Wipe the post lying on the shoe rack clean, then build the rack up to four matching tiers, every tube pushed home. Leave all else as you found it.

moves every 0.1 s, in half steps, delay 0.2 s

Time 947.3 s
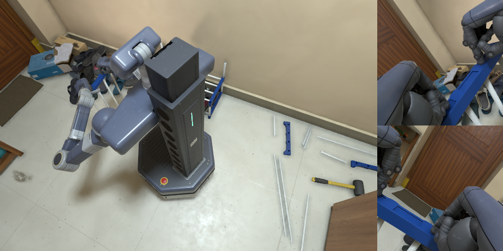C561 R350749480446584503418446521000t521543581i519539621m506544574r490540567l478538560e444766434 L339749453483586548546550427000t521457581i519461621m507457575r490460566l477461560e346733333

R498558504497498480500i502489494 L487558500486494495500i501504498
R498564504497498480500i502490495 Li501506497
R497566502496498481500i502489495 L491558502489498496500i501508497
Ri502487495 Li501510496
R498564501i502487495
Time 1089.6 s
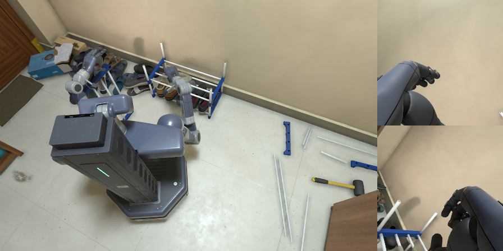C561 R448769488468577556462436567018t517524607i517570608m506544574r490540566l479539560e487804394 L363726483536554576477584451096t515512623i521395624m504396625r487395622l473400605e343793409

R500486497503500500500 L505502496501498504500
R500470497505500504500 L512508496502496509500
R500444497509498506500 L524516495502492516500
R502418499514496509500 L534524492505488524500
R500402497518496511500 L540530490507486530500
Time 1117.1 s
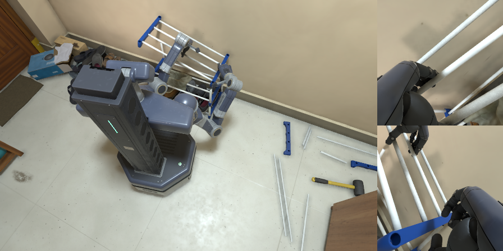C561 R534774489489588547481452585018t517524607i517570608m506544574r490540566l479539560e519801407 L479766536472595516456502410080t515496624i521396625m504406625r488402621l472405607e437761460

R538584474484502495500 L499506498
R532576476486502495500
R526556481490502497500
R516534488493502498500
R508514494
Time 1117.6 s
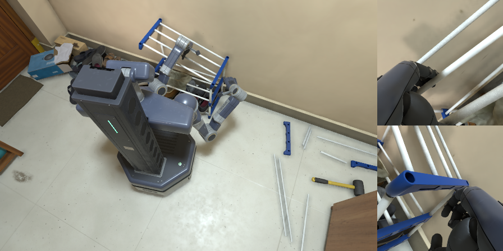C561 R544797482493593535481464591018t517524607i517570608m506544574r490540566l479539560e511805401 L479770536472595515456502410080t515496624i521396625m504406625r488402621l472405607e436764459

hold
Lt499468497i500512503
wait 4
R499498498
Ll500501501
hold
Ll500502501
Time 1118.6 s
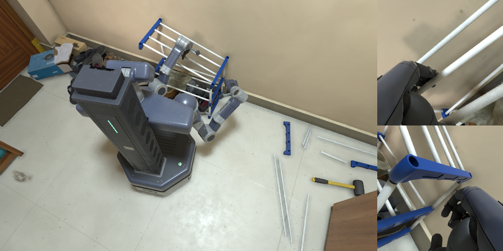C561 R546801481494594533482466592018t517524607i517570608m506544574r490540566l479539560e510806400 L479770536472595515456501410080t515496624i521397625m504406625r488402621l472405607e436764459

Lr501506500l499500500
hold
Ll500502501
Ll500503501
hold
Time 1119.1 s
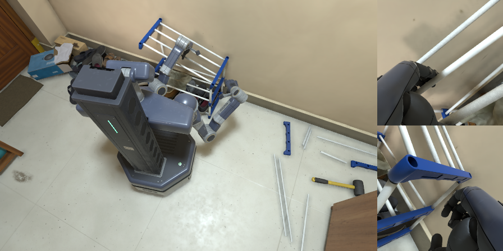C561 R546801481494594533482466592018t517524607i517570608m506544574r490540566l479539560e510806400 L479770536472595515456501410080t515496624i521397625m504406625r488402621l472404607e436764459

Ll500502501
hold
Ll500501500
Lt500468497
Lr500507501l499503501
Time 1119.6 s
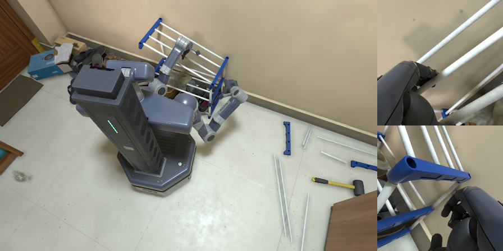C561 R546801481494594533482466592018t517524607i517570608m506544574r490540566l479539560e510806400 L479770536472595515456501410080t515496624i521397625m504406625r488402621l472404607e436764459

Ll499501501
Ll499500500
Lt498467497r500506501
Lt498468497
hold
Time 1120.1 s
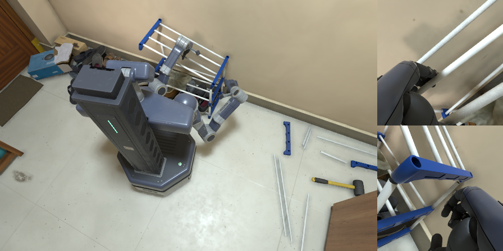C561 R546801481494594533482466592018t517524607i517570608m506544574r490540566l479539560e510806400 L479770536472595515456501410080t516496624i521396625m504406625r488403621l472404607e436764459

Lr501506500l500502501
hold
Ll500499500
Ll500502501
Lm500510500r500507501l500503501
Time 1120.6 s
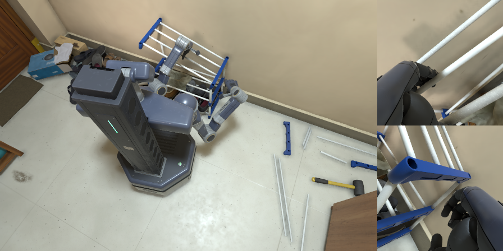C561 R546801481494594533482466592018t517524607i517570608m506544574r490540566l479539560e510806400 L479770536472595515456501410080t515496624i521396625m504406625r488402621l472404606e436764459

hold
Ll500502501
Ll500501500
Lr501506501
Ll500503501
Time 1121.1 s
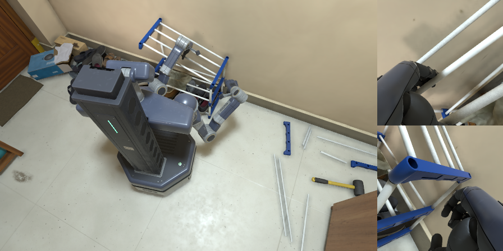C561 R546801481494594533482466592018t517524607i517570608m506544574r490540566l479539560e510806400 L479770536472595515456501410080t515496624i521396625m504406626r487402621l472404606e436764459

hold
Ll499501500
Lm501510499
hold
hold
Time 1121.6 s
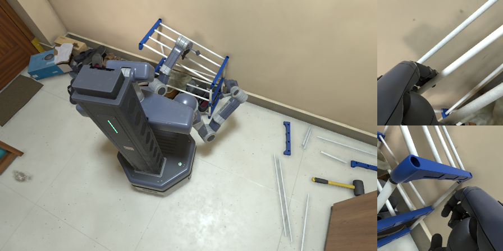C561 R546801481494594533482466592018t517524607i517570608m506544574r490540566l479539560e510806400 L479770536472595515456501410080t515496624i521396625m504406626r488402622l472405607e436764459

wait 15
Li501512503
Lr500505500
hold
hold
Lr500506501
hold
hold
Li500511503
hold
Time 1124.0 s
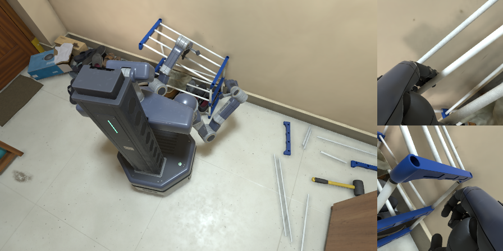C561 R546801481494594533482466592018t517524607i517570608m506544574r490540566l479539560e510806400 L479770536472595515456501410080t515496624i521397625m505406626r488402622l472405607e436764459

Li500512503
Lr500505500
hold
hold
Lr500506501
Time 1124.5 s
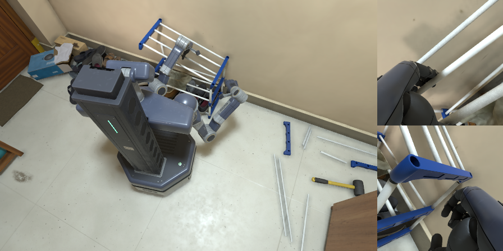C561 R546801481494594533482466592018t517524607i517570608m506544574r490540566l479539560e510806400 L479770536472595515456501410080t515496624i521397625m505406626r488402621l472405607e436764459

hold
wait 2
Lr501505500
hold
hold
Lr500506501
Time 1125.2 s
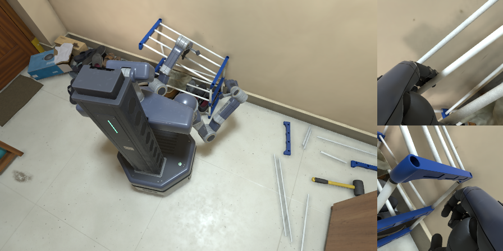C561 R546801481494594533482466592018t517524607i517570608m506544574r490540566l479539560e510806400 L479770536472595515456501410080t515496624i521397625m505406626r488402621l472405607e436764459

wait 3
Lr500505500
hold
hold
Lr501506501
Ll500502501
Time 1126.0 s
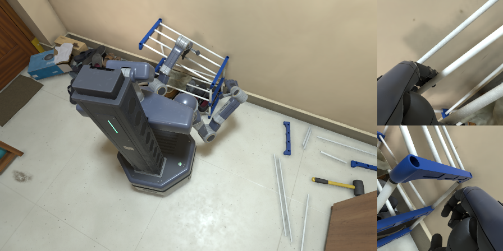C561 R546801481494594533482466592018t517524607i517570608m506544574r490540566l479539560e510806400 L479770536472595515456501410080t515496624i521397625m505406626r488402621l472405607e436764459

hold
hold
Lr500505500
hold
Lt499468497m500510499
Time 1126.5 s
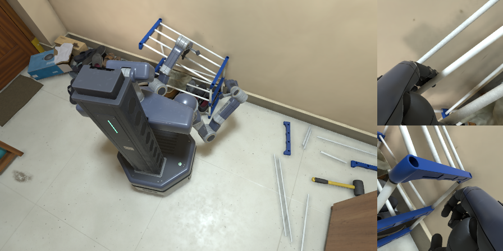C561 R546801481494594533482466592018t517524607i517570608m506544574r490540566l479539560e510806400 L479770536472595515456501410080t515496624i521397625m505406626r488402622l473404607e436764459

Lr500506501
hold
hold
hold
hold
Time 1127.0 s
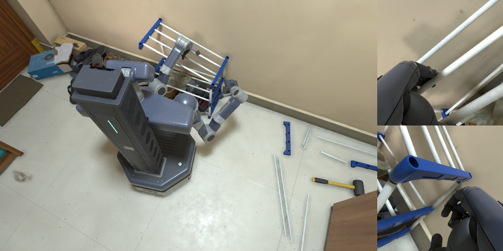C561 R546801481494594533482466592018t517524607i517570608m506544574r490540566l479539560e510806400 L479770536472595515456501410080t515496624i521397625m504406626r488402621l472404607e436764459

Li500511503
hold
Li500512503
hold
hold
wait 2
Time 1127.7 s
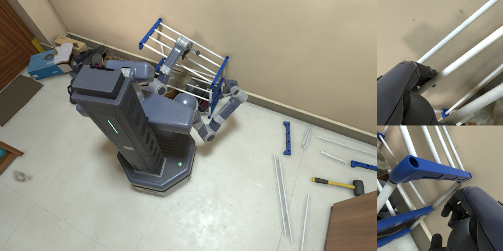C561 R546801481494594533482466592018t517524607i517570608m506544574r490540566l479539560e510806400 L479770536472595515456501410080t515496624i521396625m504406626r488402622l472404607e436764459

hold
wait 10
Li500511503
hold
hold
hold
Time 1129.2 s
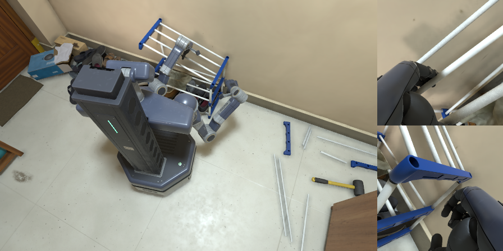C561 R546801481494594533482466592018t517524607i517570608m506544574r490540566l479539560e510806400 L479770536472595515456501410080t515496624i521396625m504406626r488402622l472404607e436764459

Lr501505500
hold
Ll499503501
Lr500506501
Ll499502501
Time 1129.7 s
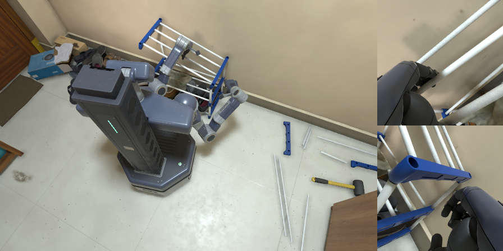C561 R546801481494594533482466592018t517524607i517570608m506544574r490540566l479539560e510806400 L479770536472595515456501410080t515496624i521395625m504406626r488402621l472404607e436764459

Ll500502501
hold
hold
Ll500503501
Lr501505500
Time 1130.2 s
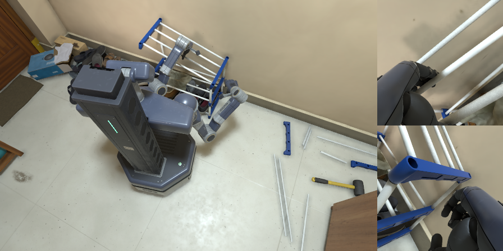C561 R546801481494594533482466592018t517524607i517570608m506544574r490540566l479539560e510806400 L479770536472595515456501410080t515496624i521395625m504406626r488402621l472404607e436764459

Ll500502501
Ll500501501
Lr500506501l499500500
Ll500503501
Ll499503501
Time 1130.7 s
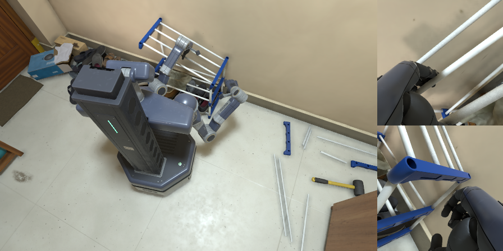C561 R546801481494594533482466592018t517524607i517570608m506544574r490540566l479539560e510806400 L479770536472595515456501410080t515496624i521395625m504406626r488402621l472404607e436764459

hold
Ll499501500
Lt498467497r501505500
hold
hold
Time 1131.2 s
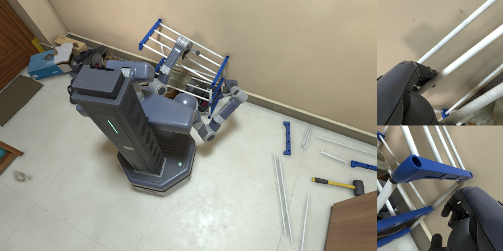C561 R546801481494594533482466592018t517524607i517570608m506544574r490540566l479539560e510806400 L479770536472595515456501410081t516496624i521396625m504406626r488403622l472406607e436764459

hold
Lr500506500
hold
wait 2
Li500512503
hold
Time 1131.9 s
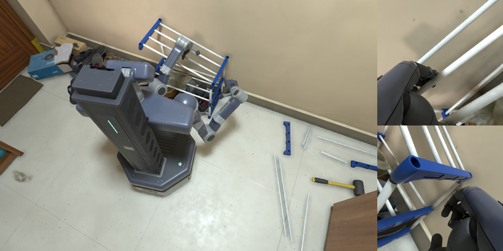C561 R546801481494594533482466592018t517524607i517570608m506544574r490540566l479539560e510806400 L479770536472595515456501410081t516497624i521396625m504406625r488403621l472406607e436764459

Lt497467497r501506501
hold
hold
hold
hold
Lr500506500
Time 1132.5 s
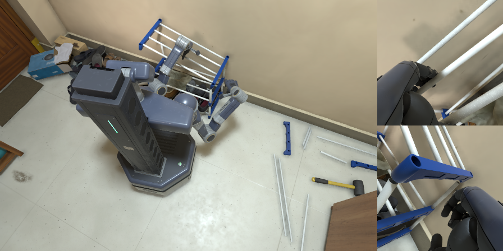C561 R546801481494594533482466592018t517524607i517570608m506544574r490540566l479539560e510806400 L479770536472595515456501410080t515496624i520397625m504406625r488402621l472405607e436764459

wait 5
Lr501507501
hold
hold
Lr500506501
hold
Li501511503
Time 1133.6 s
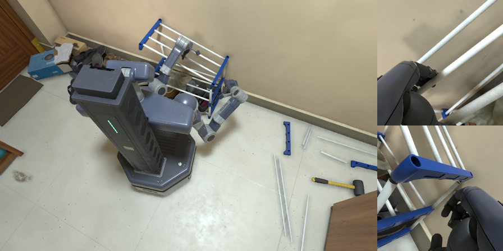C561 R546801481494594533482466592018t517524607i517570608m506544574r490540566l479539560e510806400 L479770536472595515456501410080t515496624i520397625m504406625r487402622l472405607e436764459

Lr501505500
hold
Ll499500500
Li500512503r500506501l499500500
Ll500501500
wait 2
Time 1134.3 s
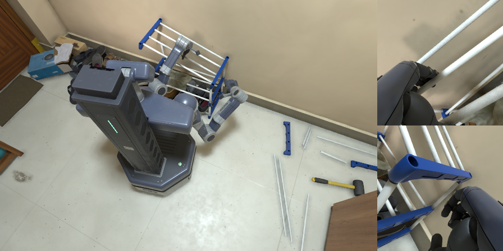C561 R546801481494594533482466592018t517524607i517570608m506544574r490540566l479539560e510806400 L479770536472595515456501410080t515497624i521396625m504406625r488402621l472405607e436764459

Ll499500500
Lr501505500
hold
Lt499467497
Lr500506501l499501501
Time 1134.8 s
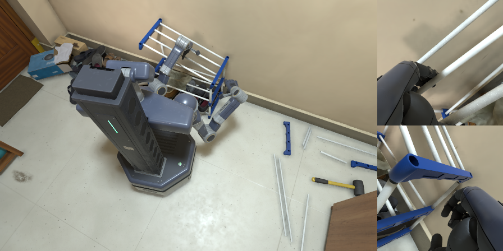C561 R546801481494594533482466592018t517524607i517570608m506544574r490540566l479539560e510806400 L479770536472595515456501410080t515496624i521397625m504406625r488402622l472405607e436764459

hold
Ll500503501
Lt499468497l500502501
L499500498l500501500
L504506495l499500500
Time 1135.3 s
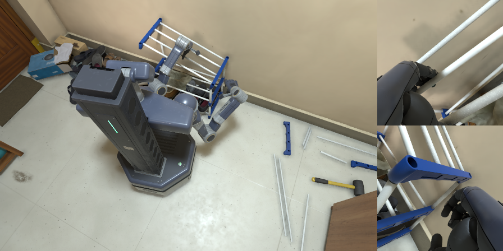C561 R546801481494594533482466592018t517524607i517570608m506544574r490540566l479539560e510806400 L479770536472595515456501410080t515496624i521397625m504406625r488402621l472404607e436764459

L505510494l500503501e507502492
L504508495
L500506497
Ll499501500
L496498501l499500500
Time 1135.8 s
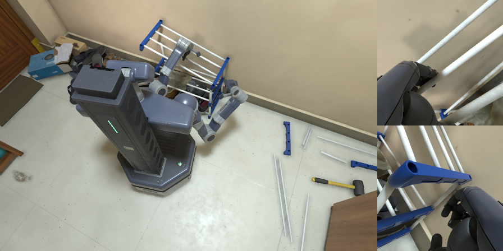C561 R546801481494594533482466592018t517524607i517570608m506544574r490540566l479539560e510806400 L480773535472595515456501410080t515496624i521397625m504406625r488402621l472405607e437765457

L494498502
L494498502
L494498502
L494500502499500498500
L493506500498500497500
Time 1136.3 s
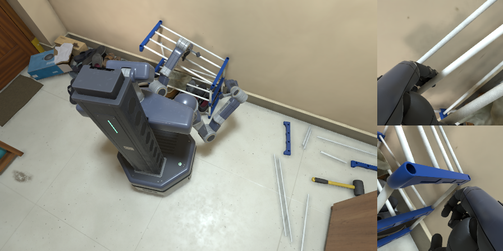C561 R546801481494594533482466592018t517524607i517570608m506544574r490540566l479539560e510806400 L479773536472595515456501410080t515496624i521397625m504406625r488402622l472405607e436766457

L493512500498500494500l500501501
L491520502496500491500
L488526504495500486500l500502501
L486532505494500485500l500501500
L488534504494500485500
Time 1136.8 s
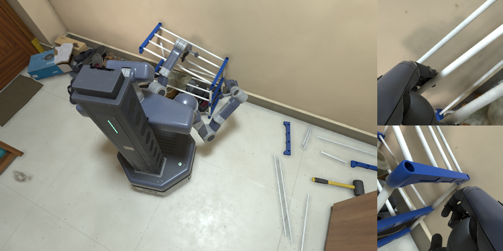C561 R546801481494594533482466592018t517524607i517570608m506544574r490540566l479539560e510806400 L477777537477596513456501410080t515496624i521396625m504406625r488402622l472404607e435769457

L490534503494500485500l500503501
L490532503495500486500l499501501
L492528503494500489500
L494524502494500489500
L496520501496500491500
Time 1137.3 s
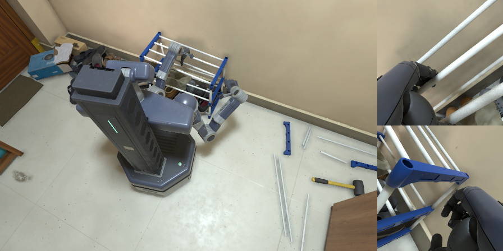C561 R546801481494594533482466592018t517524607i517570608m506544574r490540566l479539560e510806400 L475787538490599507456502410080t515496624i521396625m504406625r488402622l472405607e431776456

L496514498497500492500l500501500
L499508498
L499504498500500497500l501500500
L499506498l500503501
hold
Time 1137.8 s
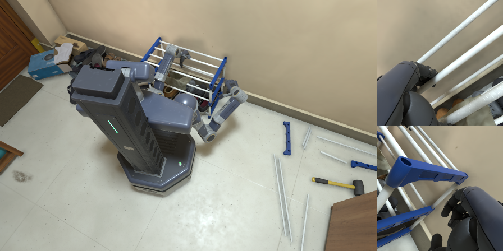C561 R546801481494594533482466592018t517524607i517570608m506544574r490540566l479539560e510806400 L474792538498600503456502410080t515496624i521396625m504406625r488402622l472404606e429779455

L499506498l499500500
Ll500502501
Ll500503502
hold
Ll500501501
Ll500503501
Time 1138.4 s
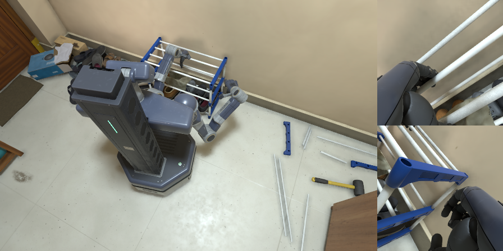C561 R546801480494594533482466592018t517524607i517570608m506544574r490540566l479539560e510806400 L474792538499600503456503410080t515496624i521396625m504406625r488402621l472404606e429780455

hold
Ll500501501
Lt500468497l500503501
Ll500501500
Ll500504502
